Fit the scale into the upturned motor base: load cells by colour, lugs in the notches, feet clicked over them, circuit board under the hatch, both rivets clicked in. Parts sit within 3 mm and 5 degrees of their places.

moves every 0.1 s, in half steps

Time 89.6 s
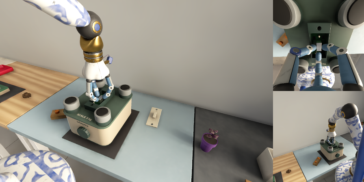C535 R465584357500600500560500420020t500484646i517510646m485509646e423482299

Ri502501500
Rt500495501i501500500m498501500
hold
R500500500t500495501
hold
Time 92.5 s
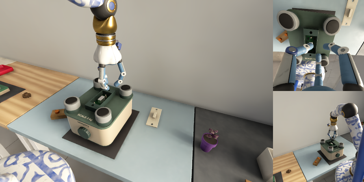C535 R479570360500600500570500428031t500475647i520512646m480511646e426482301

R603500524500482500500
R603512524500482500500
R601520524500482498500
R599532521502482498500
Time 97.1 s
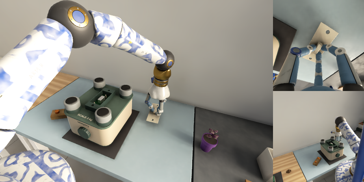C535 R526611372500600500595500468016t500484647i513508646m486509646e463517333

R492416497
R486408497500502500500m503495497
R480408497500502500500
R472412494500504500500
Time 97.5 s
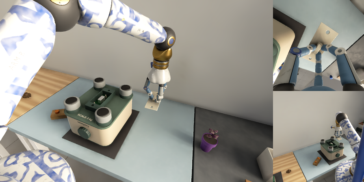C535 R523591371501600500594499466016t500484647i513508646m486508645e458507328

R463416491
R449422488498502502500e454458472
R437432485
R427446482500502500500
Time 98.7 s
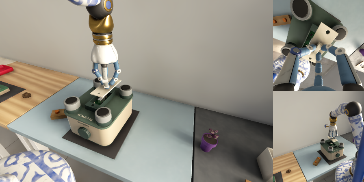C535 R472570359501600501592499461016t500484647i513508646m486508646e429480296

R457510491
R478512496500502502500i494496497m506497497
R492506497
R498500498
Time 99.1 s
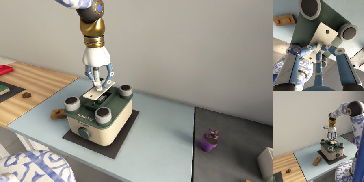C535 R467572358500600501592500460016t500484647i513508646m487509646e429479293

hold
Rm503496498
R500506498
R500518496
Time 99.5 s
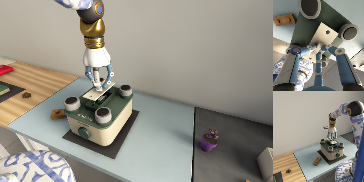C535 R467573358500600500592500460016t500484647i513508646m487508645e429479293

R502526496
R502528498m504497498
R500524498
R500518500
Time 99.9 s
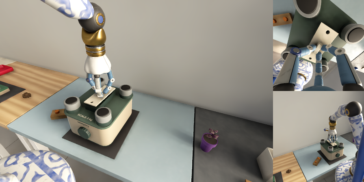C535 R467579357500600500592500460016t500484647i513508646m487508645e428480295

R500514500
R500510500
Rt500503499i497498499m502498499
Rt500499500i499500500m501500500
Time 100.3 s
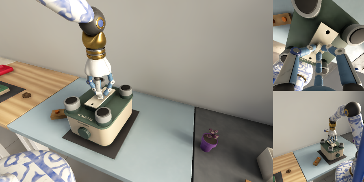C535 R467581357500600500592500460016t500483647i513509646m487509646e428480297

R500500500i501500500m499500500
Rt500498500i502501500m498501500
Rt500498500i503501500
Rt500497500i503501500m497501500
Rt500496500i505502500m496502500
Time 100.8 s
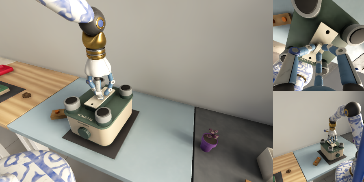C535 R467581357500600500592500460022t500480647i515510646m485510646e428480297

Rm496502501
hold
hold
Ri501500500m499500500
Rm499500500
Rm499500500
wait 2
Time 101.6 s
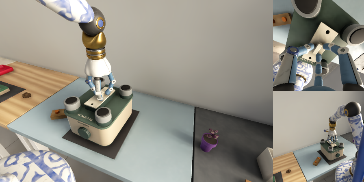C535 R467581357500600500592500460030t500477647i520512646m481512647e428480297

R500486500
R496472500
R475468508500502500500
R448474520498504500500
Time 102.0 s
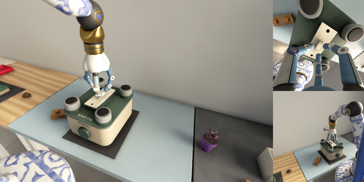C535 R465576358500600500591500459030t500477647i520512646m480512647e428479294

R426490528500504500500e474500498
R411504531500504500500
R405518535500504500500
R409530535500504500500
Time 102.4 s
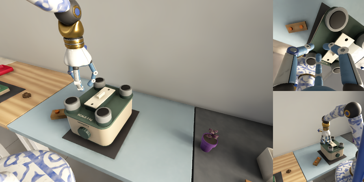C535 R446577365501600500590499456030t500477647i520512646m480512647e421480295

R418544530500504502500
R424558526502504502500
R438572523502504502500
R453582516500504500500
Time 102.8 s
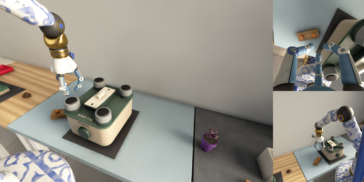C535 R430589371500600500589500453030t500477647i520512646m480512647e413485303

R469584510500504500500
R484578505502504502500
R494560504502504502500
R498540502502504500500
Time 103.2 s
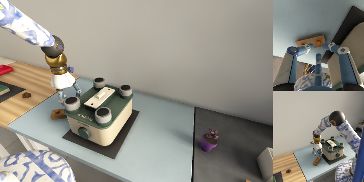C535 R425606372500600499587500451030t500477647i520512646m480512647e408492312

R500520500
hold
hold
hold
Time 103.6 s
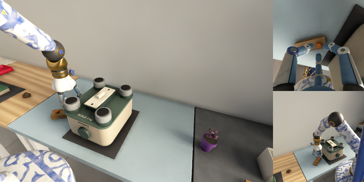C535 R425609372500600500586500450030t500477647i520512646m480512647e408493313

R500510498
R500520498
R500522498
R500520498
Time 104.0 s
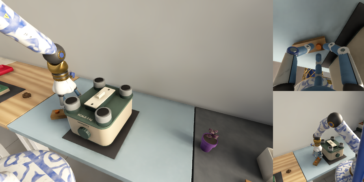C535 R425612372500600500586500450030t500477647i520512646m480512647e408494315

R500520498
R500520500
hold
R500502500
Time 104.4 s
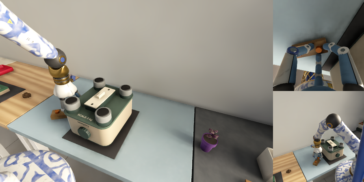C535 R425616372500600500586500450030t500477647i520512646m480512647e407496317

Rt500503500i498499500m502498500
Rt500506500i496498500m504497500
hold
Rt500506500i496497500m505498500
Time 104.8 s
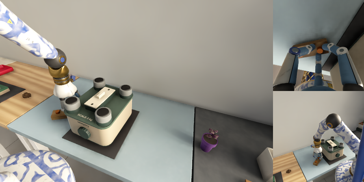C535 R425616372500600500586500450022t500482647i517510646m483509647e407496317

Rt500504500i496497500m505498500
Ri498499500m501500500
Rt500502499i496498498m504498498
Rt500505497i492496496m508496496
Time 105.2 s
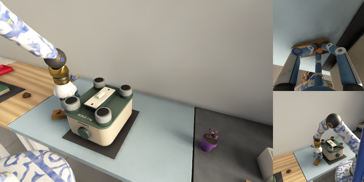C535 R425616372500600500586500450017t500486647i516508647m485508647e407496317

Rt500507496i489494494m511494494
hold
hold
R500490500
